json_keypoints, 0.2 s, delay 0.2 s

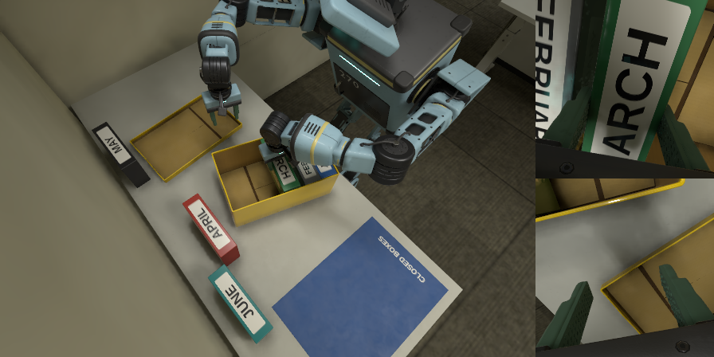R 560 -195 228, 0 0 -100, 95 -31 0, 65. L 497 19 147, -10 4 -99, 95 -30 -11, 59. Base. Camera 864 380 1022, -30 -35 -89, -77 64 1
{"right": {"points": [560.6, -195.1, 347.7, 519.7, -182.1, 227.8, 600.6, -208.6, 227.5]}, "left": {"points": [509.9, 14.3, 266.6, 534.8, 6.9, 142.9, 459.9, 30.9, 151.7]}, "base": [0.0, 0.0, 0.000]}

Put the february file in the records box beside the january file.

{"right": {"points": [560.2, -195.0, 347.9, 519.4, -182.0, 228.0, 600.3, -208.4, 227.8]}, "left": {"points": [508.5, 14.7, 261.3, 526.3, 9.8, 138.3, 464.2, 29.7, 146.1]}, "base": [-0.1, 0.0, 0.000]}
